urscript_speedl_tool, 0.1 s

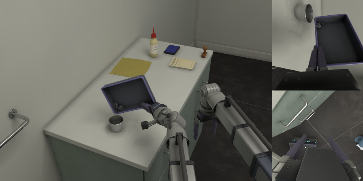R 269 944 930, 0 100 0, 95 0 32, 80. L 2 789 955, -45 35 82, -36 -91 20, 2. Camera 1737, -2 59 80, 100 4 0

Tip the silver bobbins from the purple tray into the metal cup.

speedl(in_tool([0.000, 0.000, 0.000, 0.00, 0.00, 0.00]), a=5) # right
rq_move(0) # right
speedl(in_tool([0.001, 0.019, -0.001, -0.09, 0.03, -0.37]), a=5) # left
rq_move(254) # left
